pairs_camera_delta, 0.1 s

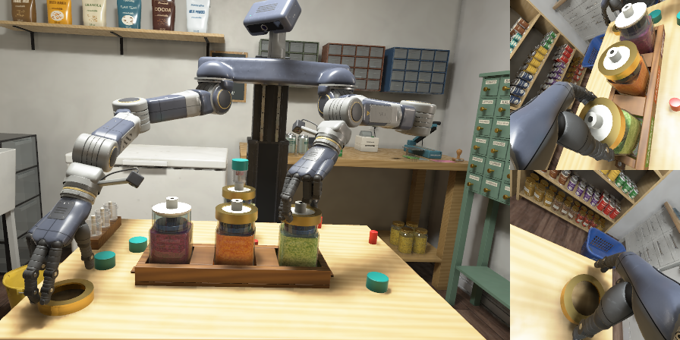R -331 191 611, -5 98 20, -20 18 -96, 96, tips 15 -12 123, 24 106 124, 6 107 125, -10 40 66, -21 39 59. L 97 85 735, -4 98 18, 70 -10 71, 83, tips 14 1 126, 23 -97 127, 5 -96 125, -10 -40 62, -21 -39 56. Base. Camera 1187, 5 -98 -19

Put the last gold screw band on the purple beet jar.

R: position x=+0 y=+0 z=+0 thumb thumb_x=+0 thumb_y=+0 thumb_z=+0 index index_x=+0 index_y=+0 index_z=+0 middle middle_x=+0 middle_y=+0 middle_z=+0 ring ring_x=+0 ring_y=+0 ring_z=+0 little little_x=+0 little_y=+0 little_z=+0 | L: position x=-1 y=-4 z=-1 rotation rx=+0.1 ry=-0.5 rz=-0.1 grip=-15 thumb thumb_x=+1 thumb_y=-26 thumb_z=+1 index index_x=-1 index_y=+11 index_z=+2 middle middle_x=+0 middle_y=+17 middle_z=-1 ring ring_x=+0 ring_y=+0 ring_z=-2 little little_x=+1 little_y=+0 little_z=-1 | base forward=+0 left=+0 turn_left=+0.0
